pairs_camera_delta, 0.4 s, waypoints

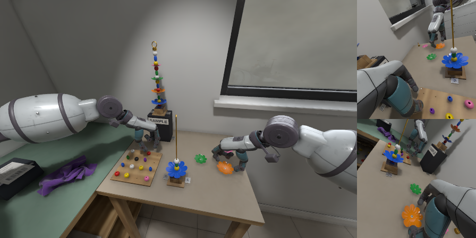R 215 200 533, 0 86 50, -78 -32 54, 40, tips 22 17 145, 22 100 147, 9 54 93. L -137 133 574, 7 92 38, -87 25 -43, 13, tips 21 -35 153, 23 -82 155, 9 -55 93. Base. Head 10 30. Camera 1269, 0 -87 -50

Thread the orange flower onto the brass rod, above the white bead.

R: position x=+0 y=+0 z=+0 grip=+1 thumb thumb_x=-1 thumb_y=+0 thumb_z=+0 index index_x=+0 index_y=+0 index_z=+0 middle middle_x=+0 middle_y=+0 middle_z=+1 | L: position x=-15 y=+14 z=+17 rotation rx=+0.3 ry=-0.6 rz=-0.2 grip=-1 thumb thumb_x=+0 thumb_y=+0 thumb_z=+0 index index_x=+0 index_y=+0 index_z=+0 middle middle_x=+0 middle_y=+0 middle_z=-1 | base forward=+0 left=+0 turn_left=+0.0
